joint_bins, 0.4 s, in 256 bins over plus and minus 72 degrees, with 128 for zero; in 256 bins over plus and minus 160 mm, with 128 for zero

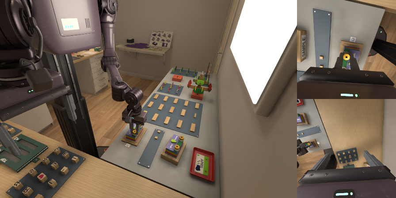R joints -27 128 18 123 -59 20 143, 398 -321 365, 0 0 -100, 0 -100 0, 110. L joints -1 -3 -38 85 43 -85 99, 381 26 63, 0 0 -100, -97 -24 0, 20. Torso joints 939. Base. Camera 702 -410 595, -42 74 -53, 86 51 3

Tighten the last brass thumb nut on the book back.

128 128 128 128 128 128 128 255 127 134 132 133 85 126 75 29 128 128 128 128
